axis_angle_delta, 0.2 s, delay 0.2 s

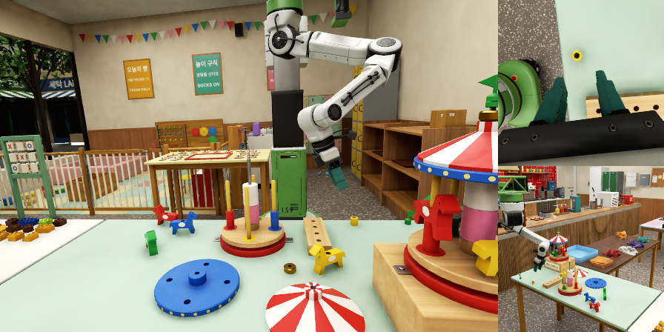R 625 162 148, -4 37 -93, 100 9 0, 42. Base. Camera 1475 7 382, -97 -15 -20, -15 99 -5

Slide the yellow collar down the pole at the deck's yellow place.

position: -1.3 4.2 -8.3; rotation: 0.02 -0.04 1.00 4.9
base: 0.0 0.0 0.0
